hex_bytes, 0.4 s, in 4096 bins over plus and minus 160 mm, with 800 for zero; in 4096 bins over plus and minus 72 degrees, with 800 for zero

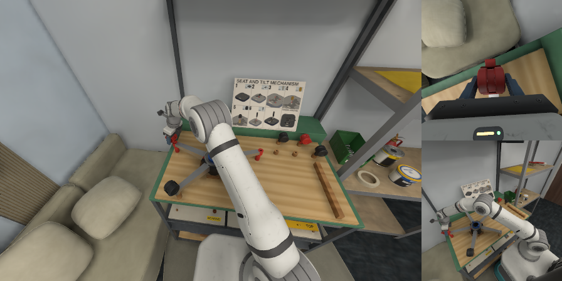R -222 618 645, -22 97 11, 43 0 90, 59. Base. Camera 737, 0 70 71, 100 0 0

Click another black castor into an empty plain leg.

82680277B80080080075A800800800
